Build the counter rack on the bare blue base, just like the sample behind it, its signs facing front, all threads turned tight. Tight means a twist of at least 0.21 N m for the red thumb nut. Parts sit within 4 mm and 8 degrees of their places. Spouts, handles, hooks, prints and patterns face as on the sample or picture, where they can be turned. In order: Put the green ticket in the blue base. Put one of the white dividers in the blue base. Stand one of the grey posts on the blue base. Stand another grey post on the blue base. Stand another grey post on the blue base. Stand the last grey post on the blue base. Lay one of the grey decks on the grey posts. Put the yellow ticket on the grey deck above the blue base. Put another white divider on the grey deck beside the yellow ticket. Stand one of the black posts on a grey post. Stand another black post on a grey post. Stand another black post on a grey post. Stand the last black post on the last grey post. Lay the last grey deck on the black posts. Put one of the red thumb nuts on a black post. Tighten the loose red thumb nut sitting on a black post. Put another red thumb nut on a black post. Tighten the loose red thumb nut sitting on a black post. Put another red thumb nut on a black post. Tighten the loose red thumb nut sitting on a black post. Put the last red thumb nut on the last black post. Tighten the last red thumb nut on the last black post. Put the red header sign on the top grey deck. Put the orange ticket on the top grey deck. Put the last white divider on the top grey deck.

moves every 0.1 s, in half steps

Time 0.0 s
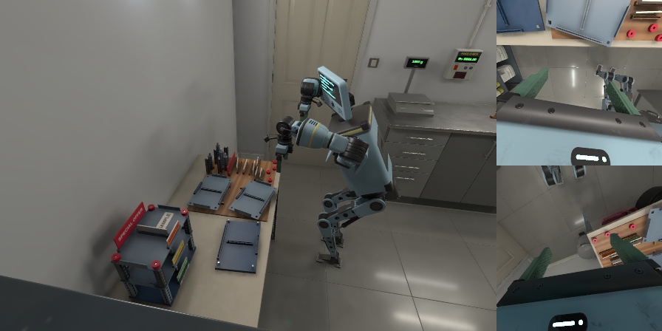C536 R586683616501600500461500408110e619649682 L542687511499600499539501592110e612647480

hold
R500496500 L500496500
R500486500e488506498 L500486500e494502490
R502470500e480504498 L502472500e490498484
R500460498500500502500e484490496 L500460500500500502500e492484486
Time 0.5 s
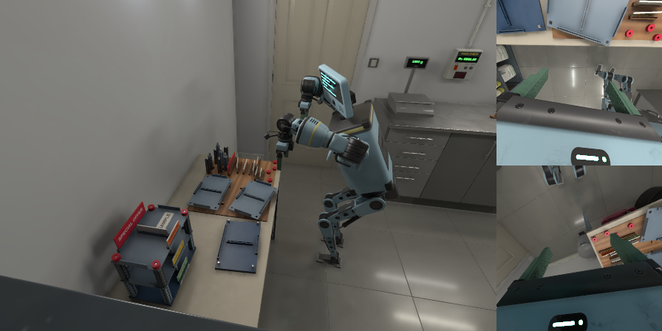C536 R586678616501600500461500408110e617649682 L542683511499600499539501592110e610647478

R502450500e490478492 L500450500e494472492
R502444500e496472488 L502444500e494466496
R502454500e498470492 L502452500e496466496
R502458500e500468494 L502456498e498464496
R500456500e502466494 L500458498e500462496
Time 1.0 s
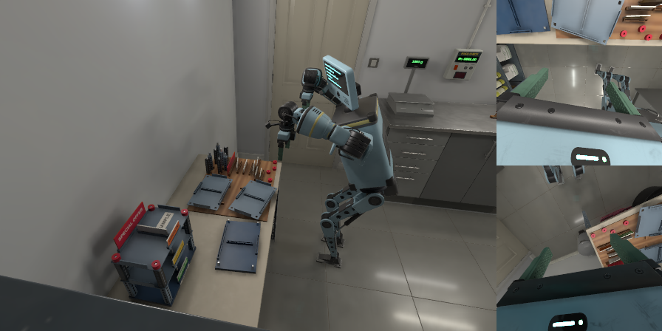C536 R587664615500600500461500408110e616641680 L543668511498600499539501592110e609638477

R500456500502500502500e504464492 L500458500502500502500e502460496
R502458498e506464494 L502458500e502460496
R502460498e508464494 L502458500e502458498
R500462500e508466496 L500462500e500458498
R500464500e510466496 L500462500e502456498
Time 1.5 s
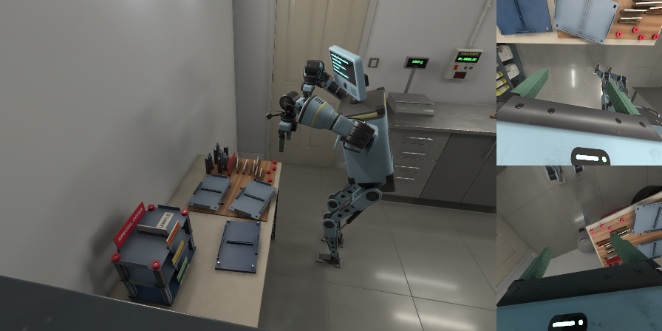C536 R587652615499600501461500408110e618631678 L543657511497600500539501592110e610627476

R500462500e512464494 L500462500e502454500
R498466500e512468492 L500466500e502454502
R498472502498500498500e512474492 L498472500498500498500e500456502
R494484502e514480496 L496484500e496460502
R492498504498500498500e506496496 L494498502500500498500e494480502
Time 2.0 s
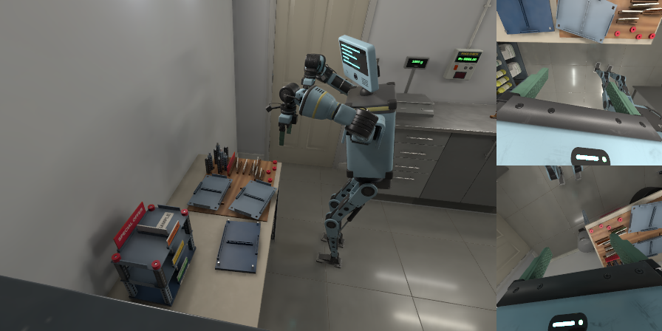C536 R586645615500600500461500408110e621623676 L543649511498600500539501592110e610614476

L494506502500500498500e492498502
R498504502500500498500
hold
hold
L510504504
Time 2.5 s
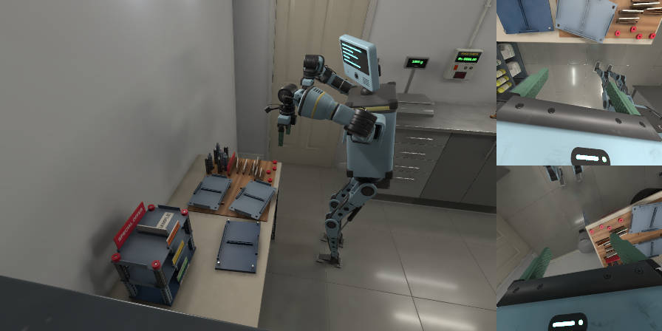C536 R586646616501600500461500408110e621624676 L542651511499600499539501592110e609614476

L516516512
L526530520
L538544527
L555562539
L567574547
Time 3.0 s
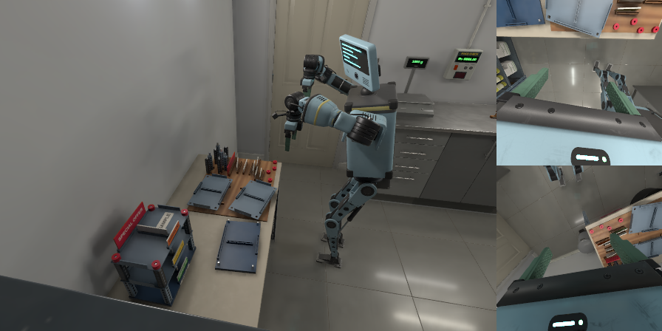C536 R586646616501600500461500408110e621624676 L553663519499600499539501592110e612620471

L569578551
R500500500 L567576549
L559566541
L549552533
L532534523
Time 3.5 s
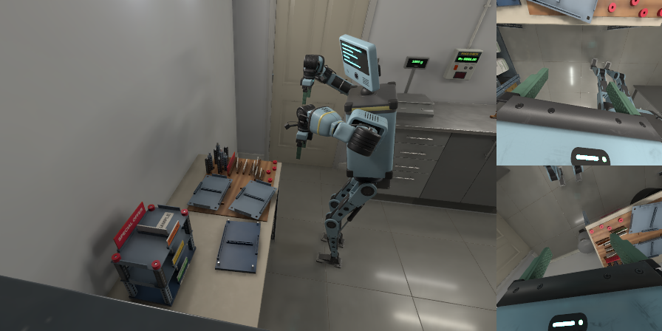C536 R586646616501600500461500408110e621624676 L568681530499600499539501592110e612629467

L518520514
L508510506
hold
hold
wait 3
B501501501
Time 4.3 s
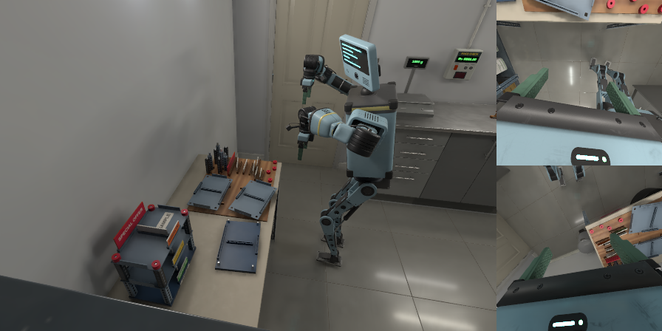C536 R586646616501600500461500408110e621624676 L570683531499600499539501592110e612629466

B502504503
B504507506
B505509508
B506511510
B508514512
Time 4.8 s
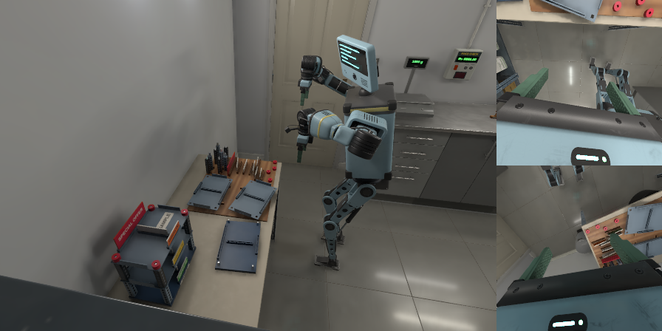C536 R581646610501600500464500407110e616624672 L568683525499600499536501593110e612629462

B510517514
B511519516
B511522518
B513524520
B514526522
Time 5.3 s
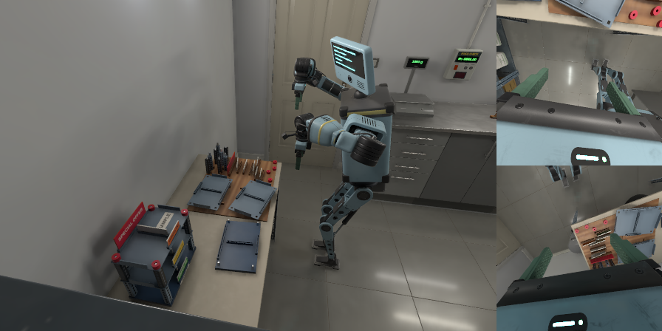C536 R571646597501600500469500405110e601624660 L563683511499600499530501595110e610629450

B515527524
B516529525
B517531526
B518533528
B518535529
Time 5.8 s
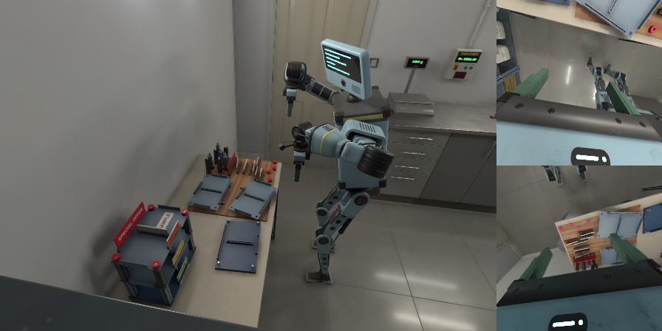C536 R555646572501600500480500402110e580624640 L556683486499600499520501598110e610629433

B519536530
B520537531
B520538532
B521539533
B521539534
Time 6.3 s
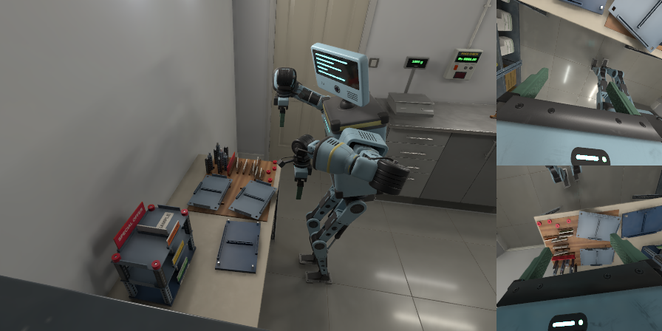C536 R541646542501600500492500400110e558624613 L552683457499600499507501600110e613629411

B521540534
B521540534
B521540533
B521540533
B521540534
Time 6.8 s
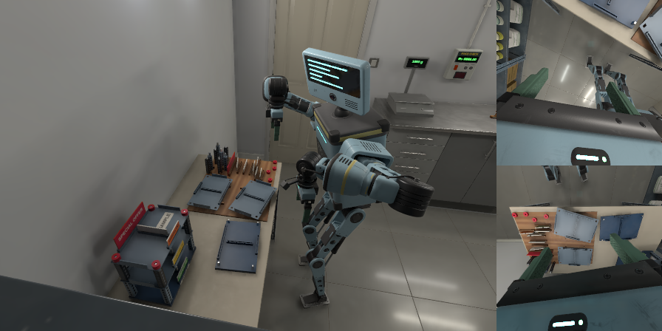C536 R530646509501600500505500400110e537624582 L552683426499600499495501600110e618629388

B521540534
B521539533
B521538532
B520537531
B519535530
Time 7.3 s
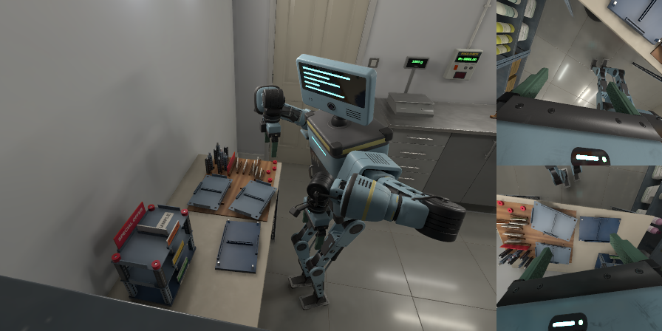C536 R523646476501600500517500402110e521624548 L556683396499600499482501598110e626629367

B518534529
B517533528
B517531526
B516529525
B515528524
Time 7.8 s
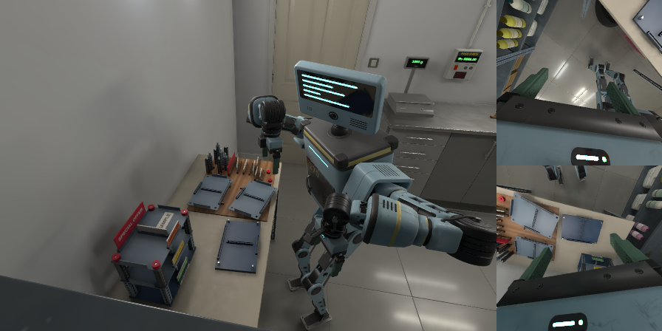C536 R521646451501600500527500404110e511624520 L561683374499600499473501596110e634629350

B514526522
B513524520
B512521518
B511519516
B509516514
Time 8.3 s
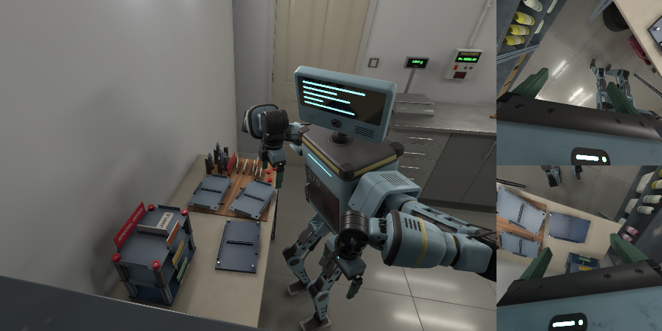C536 R521646429501600501534500406110e506624499 L567683356500600499465501594110e642629338

B508514512
B506512510
B505509507
B504506505
B502503503
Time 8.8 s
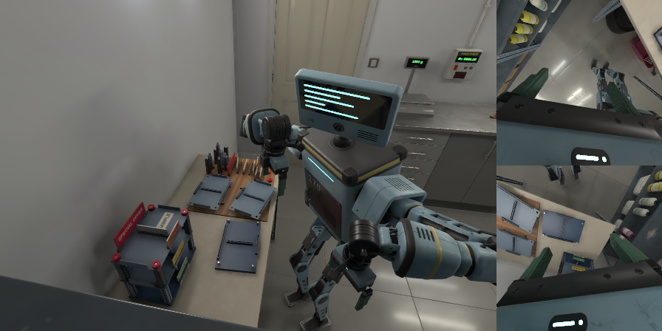C536 R521646421501600501537500407110e504624489 L570683349500600499463501593110e645629333

hold
hold
hold
hold
hold
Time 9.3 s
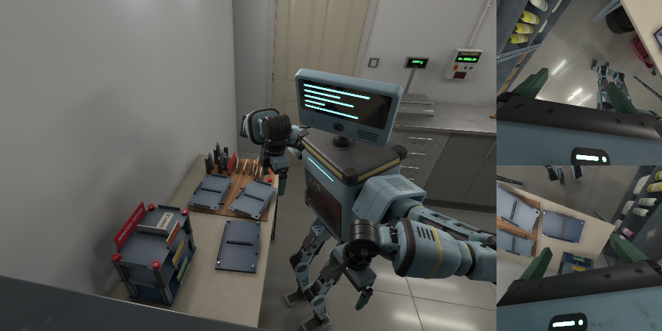C536 R522646421501600500537500407110e504624488 L570683349500600499463501593110e645629333

R494504506500500500460
R490510516500500500460e490496524
R480520530500502500460e485488548
R469526545500506500460e481484566
R455538563500514500460e479480588
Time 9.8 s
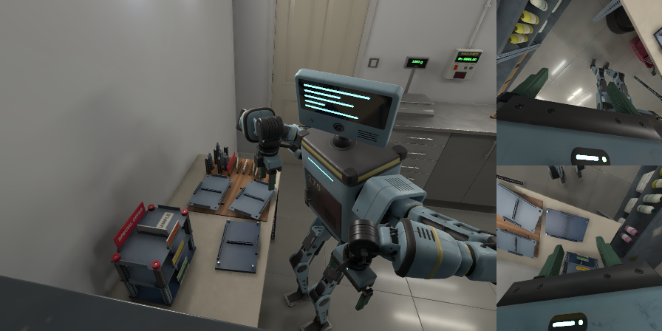C536 R516651429501600500534500406054e501622498 L570683349500600499463501593110e645629333

R447548575500522500460e482482602
R443550583500530500467e482498602
R441552587500536500500e480518600
R445558591500540498500e480534600
R452558595500540500500e488536602
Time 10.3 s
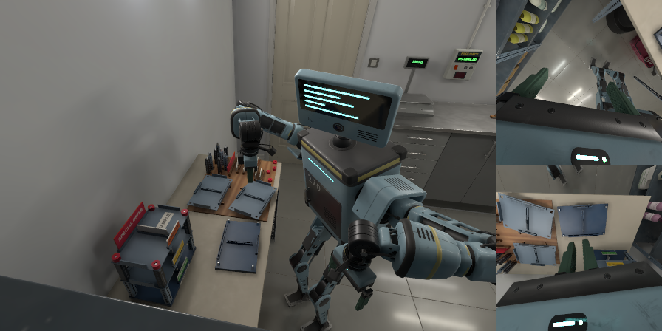C536 R501666452501600500502500400014e496624526 L570683349500600499463501593110e645630333

R460554597500540502500e498532602
R466556599500542500500e506534602
R470558601500542500500
R476554602500540500500
R480558604502540498500
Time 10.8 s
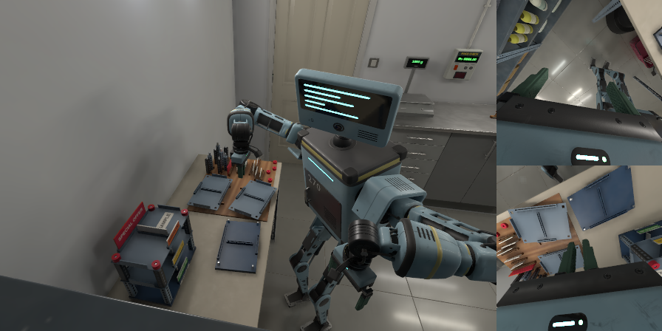C536 R492682480501600499464500407014e498635554 L570683349500600499463501593110e645629333

R484556604502540500500
R488554604500540500500e548538593
R490556604500540500500e558540595
R494554606500540500500e563544587
R496554606502540500500e569550583
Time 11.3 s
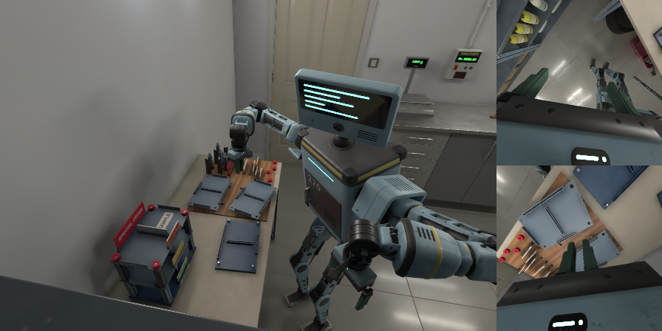C536 R490697509501600499431500427014e512647581 L570683349500600499462501593110e645630333

R498556606502540500500
R502556604500540500500
R508558604500542500500
R512558604502542500500
R516558602502542500500
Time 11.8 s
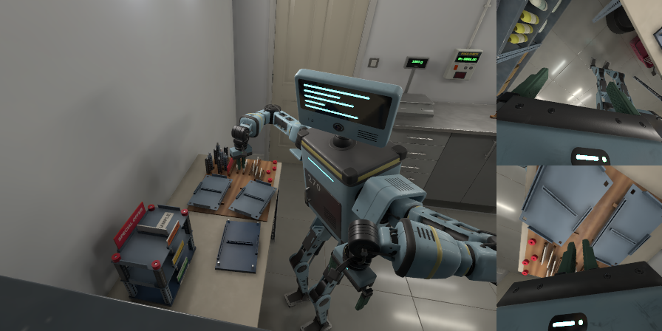C536 R491713538501600500409501459014e535658599 L570683349500600499463501593110e645630333

R522560600500542500500
R532560598500542500500e603526532
R544560593500544500500e602524522
R557560583500542500500e606518516
R569558575502538500500e606514508
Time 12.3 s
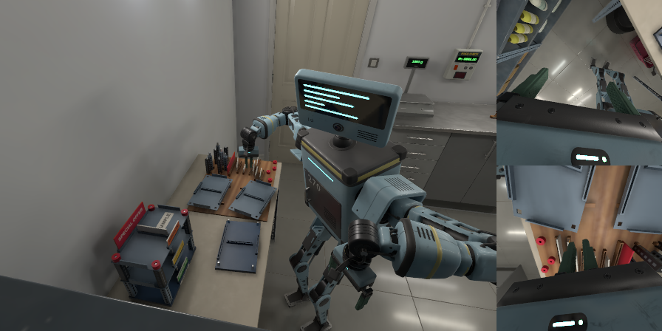C536 R503729564501600499400501499014e563665606 L570683349500600499463501593110e645630333

R573556565502530500500
R571554559500524500500
R557546547500514502500
R543538535502506500500e554502493
R526528522
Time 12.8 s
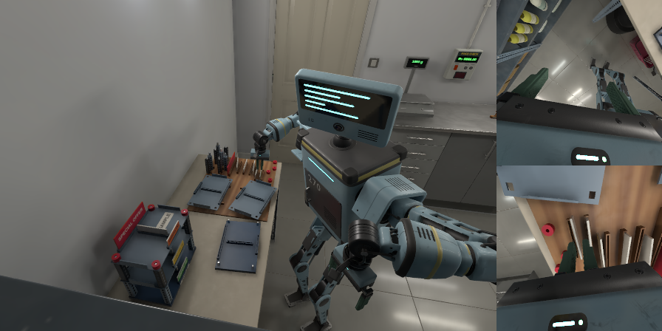C536 R519742577501600500401501514014e586665606 L570683349500600499463501593110e645629333

R512518510500500500500
R504510504
hold
hold
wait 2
R500508500
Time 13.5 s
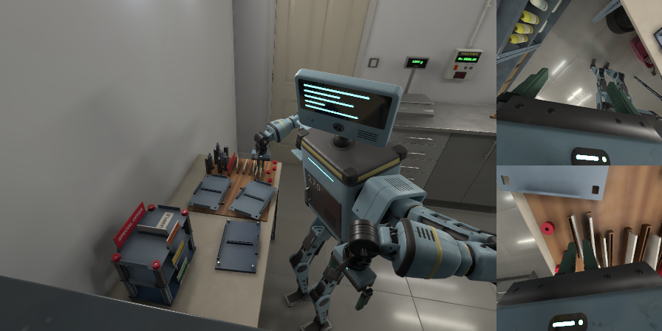C536 R520744578501600500401500514014e588665605 L570683349500600499463501593110e645629333

R502518500
R502530500
R500536500e490506502
R500530500e490510500
R500520500
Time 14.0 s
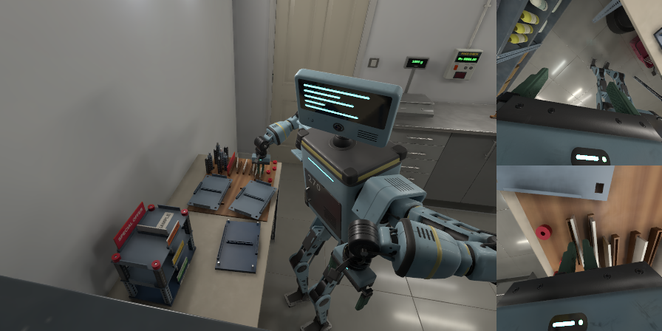C536 R520751577501600500401501514014e585667606 L570683349500600499463501593110e645629333

R500510500
hold
hold
hold
R502500500500500500486
hold
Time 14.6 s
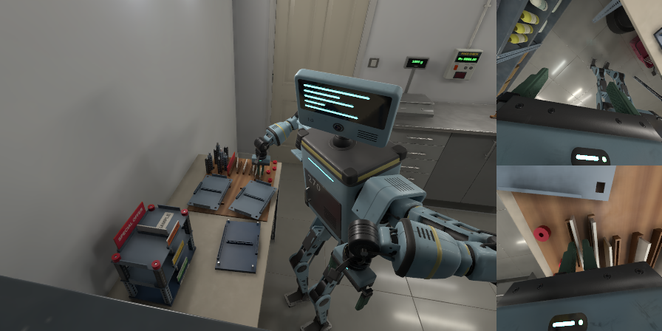C536 R520752578501600500401500514013e585667606 L570683349500600499463501593110e645630333

R500500500
hold
hold
hold
R500490500
R500476500
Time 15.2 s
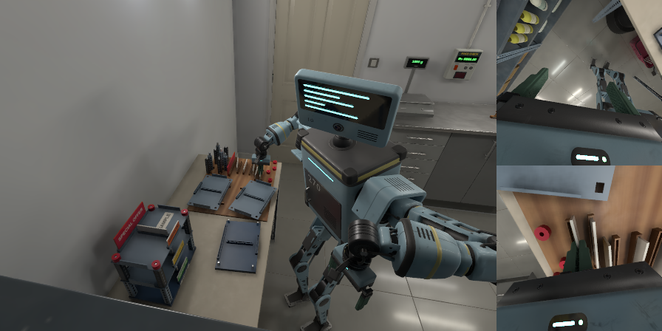C536 R520751578500600500401500514003e585666606 L570683349500600499463501593110e645630333

R498458498e512496498
R494444494e508496498
R478440482e486496502
R459444469e456500507
R435460451e418502509
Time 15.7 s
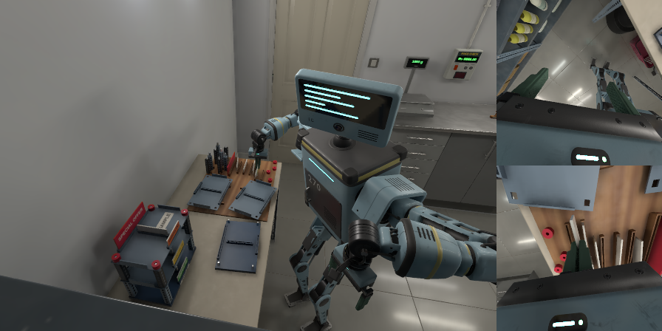C536 R514736572500600500401500514003e583665606 L570683349500600499463501593110e645629333

R419480435e384496506
R419494417e368496496
R428500401
R446502391
R464504383
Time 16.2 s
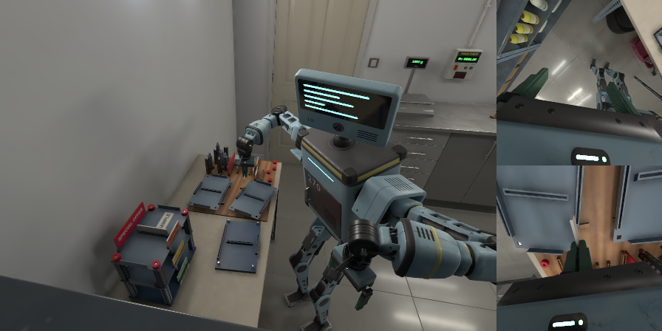C536 R496735550501600501401501514003e548663604 L570683349500600499462501593110e645629333

R478504378500498500500
R488504376
R496504374
R502504374e393480420
R506502376498498502500
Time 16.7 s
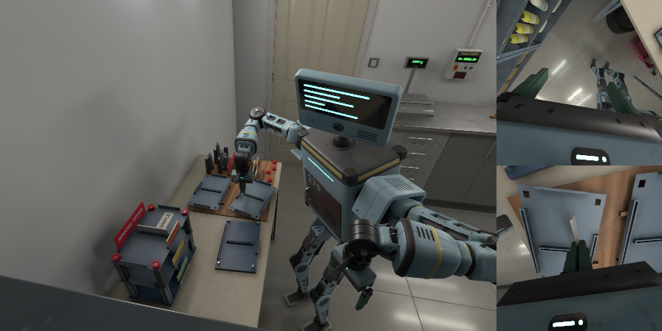C536 R493737513501600501401501513003e515658585 L570683349500600499463501593110e645629333

R508500378
R514504376
R516506376e428500385
R520506378e440500383
R526504380498498500500e454504381
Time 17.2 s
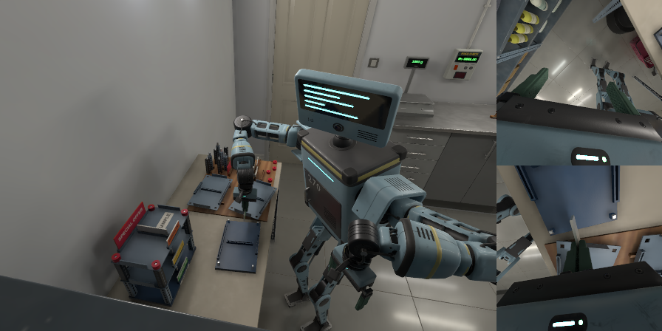C536 R498738479500600501401500512003e494657555 L570683349500600499463501593110e645629333

R536506381e464510381
R542508385e474512380
R542512391e484516384
R540514401e494518396
R533518423e503520418
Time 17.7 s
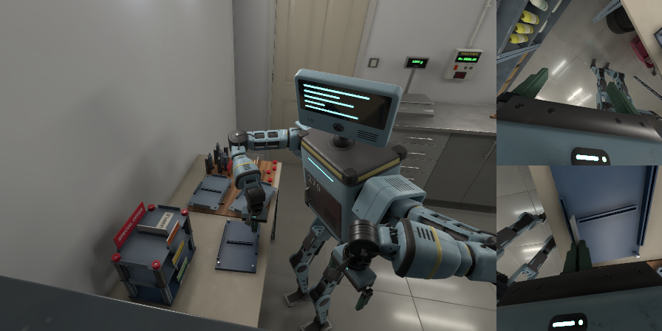C536 R509742450500600501401500512003e488661522 L570683349500600499462501593110e645630333

R523522448e505518444
R514522472
R506518488
R500508496
hold
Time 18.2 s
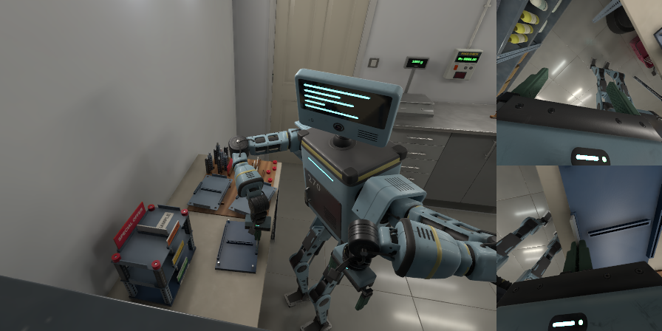C536 R512746444500600500401500512003e489665513 L570683349500600499463501593110e645629333

hold
hold
R500500500
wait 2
R500502502
R500506502
R500508502
R500510502498500500500
R500510502
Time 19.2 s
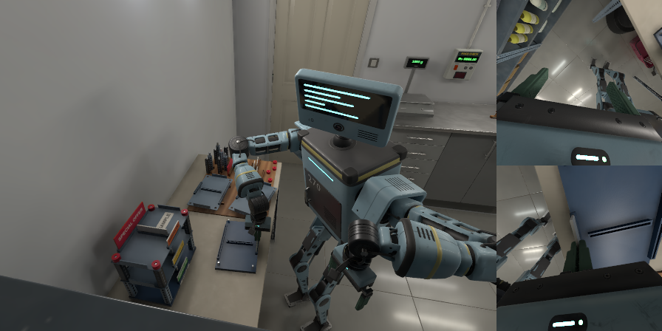C536 R511747444500600500401500512003e489666514 L570683349500600499463501593110e645629333

R500510500
R500510500
R500510500
R500510500
R500510500
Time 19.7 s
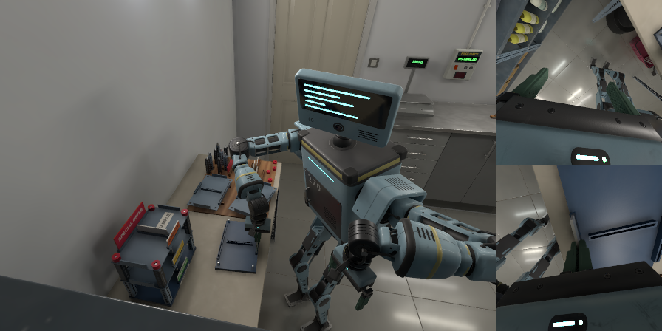C536 R512750444500600499401500512003e489667514 L570683349500600499463501593110e645629333

R500510500
R500510500
R500508500
hold
hold
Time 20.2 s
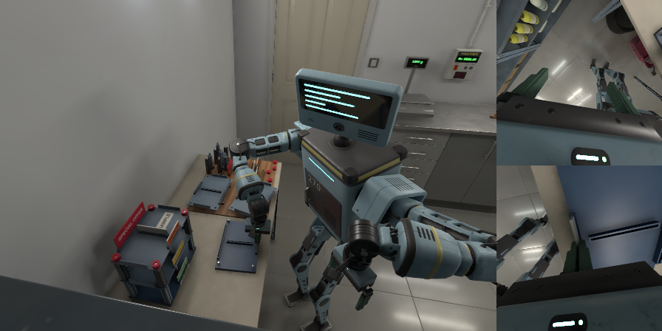C536 R512751444500600500401500511003e490668513 L570683349500600499463501593110e645629333

R500500500500500500500
hold
hold
hold
R500500500500500500511
hold
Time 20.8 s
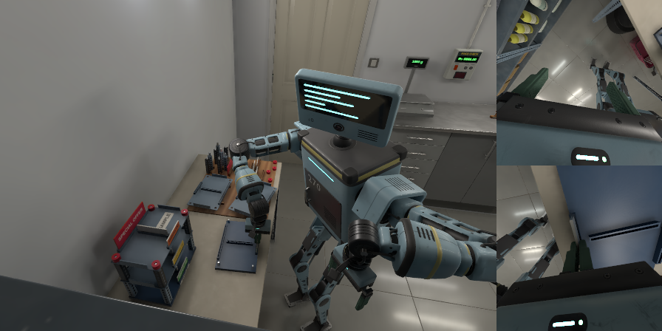C536 R512751444500600500401500511011e490668513 L570683349500600499463501593110e645629333

hold
hold
hold
hold
hold
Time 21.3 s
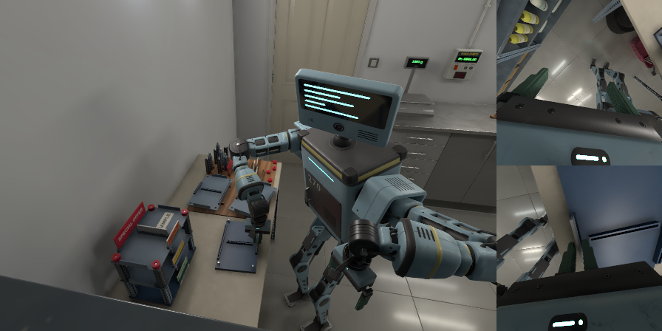C536 R512751444500600500401500511014e490668513 L570683349500600499463501593110e645629333

hold
hold
R500492500
R500484502498500500500
R496470506
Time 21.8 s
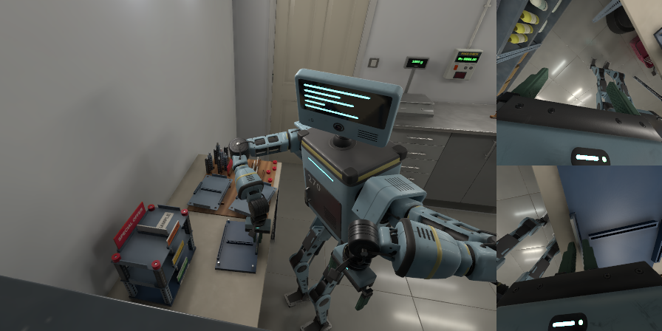C536 R512750444500600500401500511014e489667514 L570683349500600499463501593110e645629333

R490460514
R475460536
R461468561
R445482581
R438492595502502498500e508482602
